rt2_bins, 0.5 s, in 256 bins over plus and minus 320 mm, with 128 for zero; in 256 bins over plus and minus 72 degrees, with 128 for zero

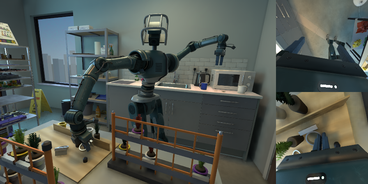R 142 -661 38, -12 30 -95, 98 18 -7, 4. L 420 404 485, 0 0 -100, 0 -100 0, 110. Base. Camera 759 -928 482, -68 70 -22, 71 70 3

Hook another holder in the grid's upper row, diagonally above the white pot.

0 141 141 156 115 135 77 255 128 128 128 128 128 128 0 128 128 128
